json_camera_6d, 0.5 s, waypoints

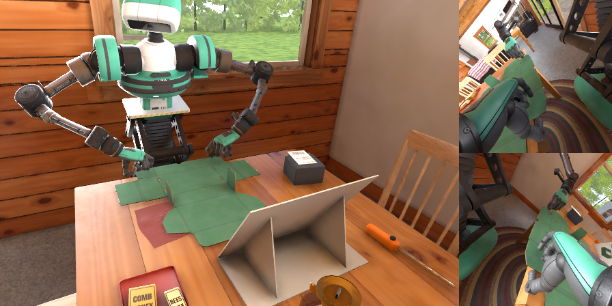R -345 79 1191, 10 87 49, 89 -30 34, 30, tips 16 16 107, 16 79 108, 6 44 74, -10 41 66, -22 39 59. L -49 23 1327, -19 91 36, 88 -1 48, 31, tips 16 -15 107, 16 -79 107, 6 -44 74, -10 -40 66, -21 -39 59. Base. Camera 607, 4 -90 -44
{"right": {"position": [-0.345, 0.079, 1.191], "rotation": [-0.446, -0.400, 0.801, 0.889, -0.302, 0.344], "gripper": 0.030, "thumb": [0.016, 0.016, 0.107], "index": [0.016, 0.079, 0.108], "middle": [0.006, 0.044, 0.074], "ring": [-0.010, 0.041, 0.066], "little": [-0.022, 0.039, 0.059]}, "left": {"position": [-0.049, 0.023, 1.327], "rotation": [-0.441, -0.407, 0.800, 0.878, -0.010, 0.479], "gripper": 0.031, "thumb": [0.016, -0.015, 0.107], "index": [0.016, -0.079, 0.107], "middle": [0.006, -0.044, 0.074], "ring": [-0.010, -0.040, 0.066], "little": [-0.021, -0.039, 0.059]}, "base": [0.000, 0.000, 0.000]}

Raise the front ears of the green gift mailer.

{"right": {"position": [-0.329, 0.086, 1.203], "rotation": [-0.446, -0.398, 0.801, 0.889, -0.301, 0.345], "gripper": 0.031, "thumb": [0.016, 0.016, 0.107], "index": [0.015, 0.078, 0.108], "middle": [0.006, 0.043, 0.074], "ring": [-0.011, 0.040, 0.066], "little": [-0.021, 0.039, 0.059]}, "left": {"position": [-0.065, 0.036, 1.325], "rotation": [-0.442, -0.405, 0.801, 0.878, -0.011, 0.479], "gripper": 0.031, "thumb": [0.016, -0.015, 0.106], "index": [0.016, -0.079, 0.107], "middle": [0.006, -0.044, 0.074], "ring": [-0.010, -0.041, 0.066], "little": [-0.021, -0.039, 0.060]}, "base": [0.000, 0.000, 0.000]}
